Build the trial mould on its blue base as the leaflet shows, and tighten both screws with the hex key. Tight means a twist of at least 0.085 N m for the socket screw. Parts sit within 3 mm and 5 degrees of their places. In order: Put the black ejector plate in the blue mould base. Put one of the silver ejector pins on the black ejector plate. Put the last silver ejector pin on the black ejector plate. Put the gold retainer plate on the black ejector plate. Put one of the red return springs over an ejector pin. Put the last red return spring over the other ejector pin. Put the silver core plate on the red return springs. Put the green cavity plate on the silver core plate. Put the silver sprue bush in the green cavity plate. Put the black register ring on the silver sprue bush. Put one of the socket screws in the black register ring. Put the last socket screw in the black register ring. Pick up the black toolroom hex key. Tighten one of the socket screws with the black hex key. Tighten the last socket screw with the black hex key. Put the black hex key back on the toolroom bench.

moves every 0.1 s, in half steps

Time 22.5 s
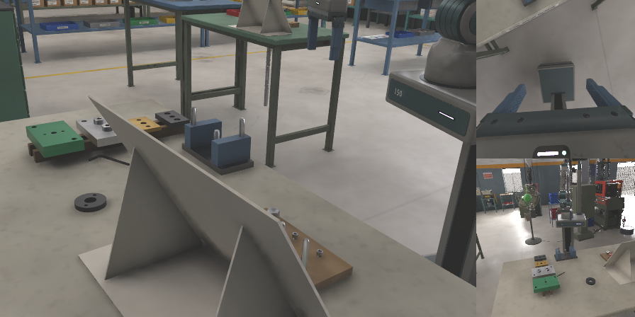C524 R552561544500600500470500595110e618447562

hold
B503500500
B512500499
B524500497
B536500496
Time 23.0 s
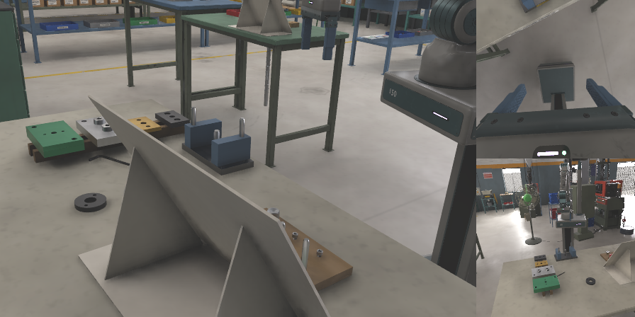C524 R546560543500600500471500596110e614447561

B547500494
B556500494
B562499493
B566499492
B568499493
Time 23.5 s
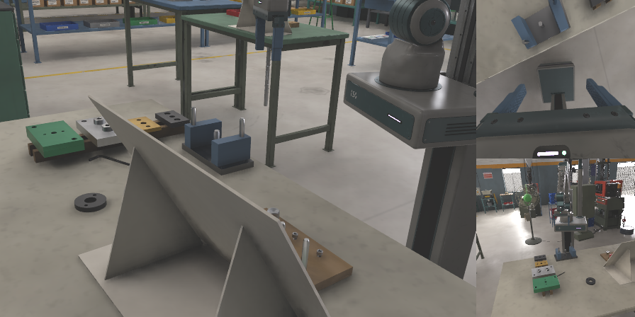C524 R515561537500600500473500596110e586447553

B568500495
B564500494
B559500493
B552500493
B543500495
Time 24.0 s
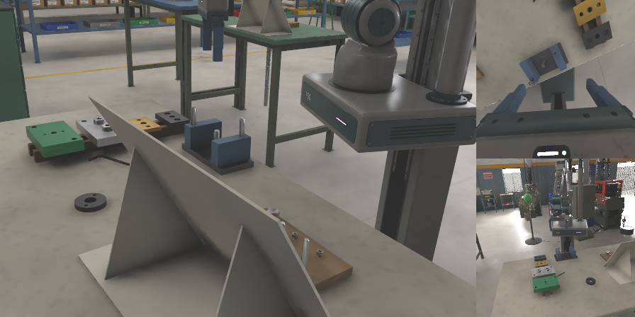C524 R484561531500600500475500597110e554447546

B532500496
B519500498
hold
hold
hold
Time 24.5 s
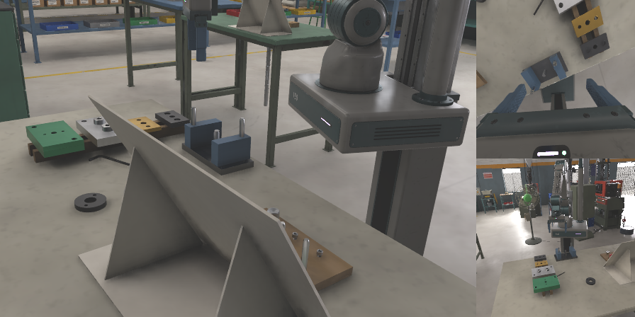C524 R478560530500600500476500597110e545447544

hold
hold
hold
R500498502500498500500
R494490511500486500500
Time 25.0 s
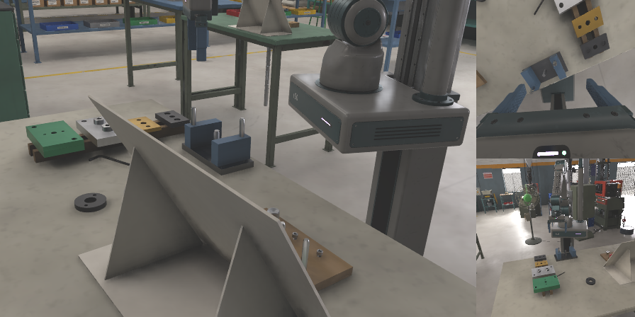C524 R478560530500600500474500597110e545447544

R487484524500470500500
R474490548500450500500
R461504568500434500462
R455522577500426500500
R457532577500426500500
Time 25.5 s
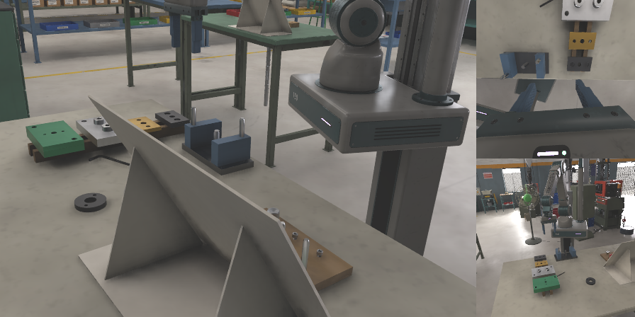C524 R469561545500600499429501571072e540449547

R461544570500426500500
R465554562502426500500
R471562551502432502500
R478562538500438502500
R484564529500440500500
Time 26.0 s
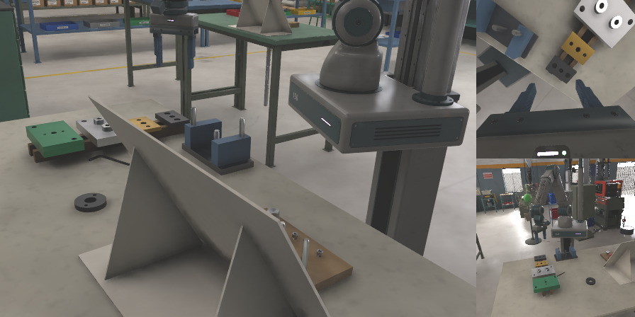C524 R461576558500600499401500517072e526455555

R487568524500440500500
R490570518500442500500
R493570515502442502500
R494572511502440502500
R494572507500442500500
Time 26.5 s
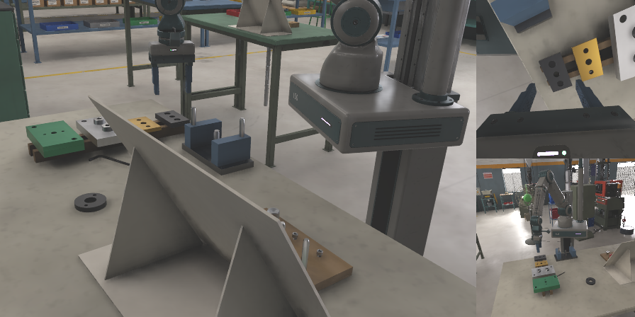C524 R459595562500600500407500463072e513464563

R497568504500450500500
R500560502500462500500
R500536500500478502500
R500512500500492502500
hold
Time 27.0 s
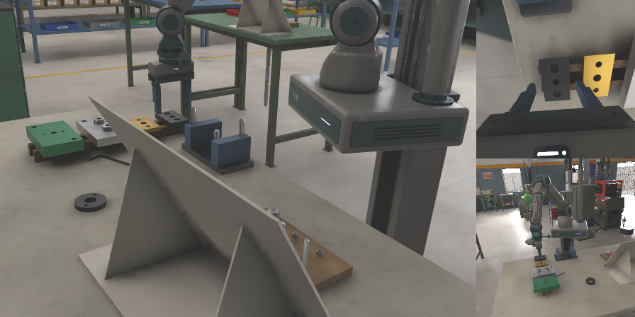C524 R459605563500600500419500442072e505472567

hold
R498514502
R498526502500500498500
R498534500
R500532498
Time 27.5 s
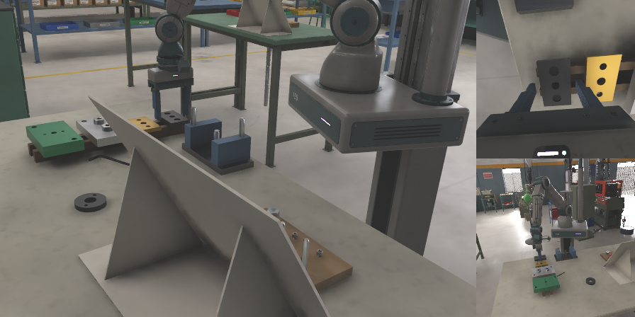C524 R459610563501600500418501442072e503475567

R500520498498500500500
R500510500
hold
hold
R500500500500500500472
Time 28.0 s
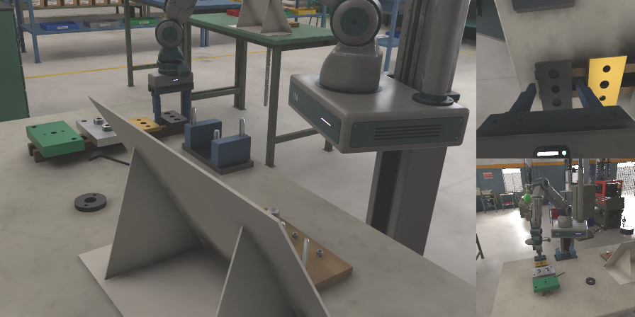C524 R459612563501600499418500442072e501477568

hold
hold
hold
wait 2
R503464496
R506428491
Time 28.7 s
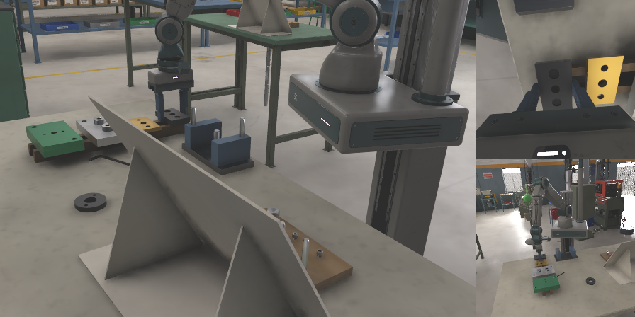C524 R459608562501600499418500442056e502475568

R517402479
R530398461
R543410441502500500500
R554428425
R563448415
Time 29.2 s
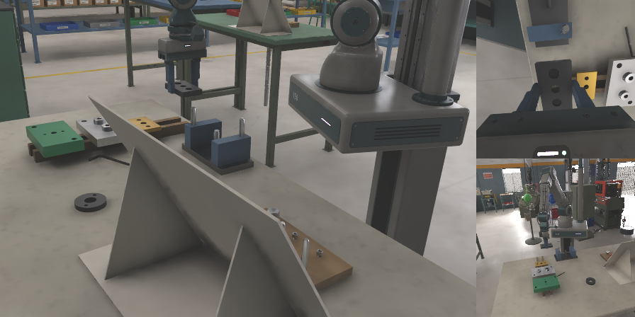C524 R469587549500600500418500442056e520459560

R565462411
R568476408
R569486406
R565500411500500502500
R557514422
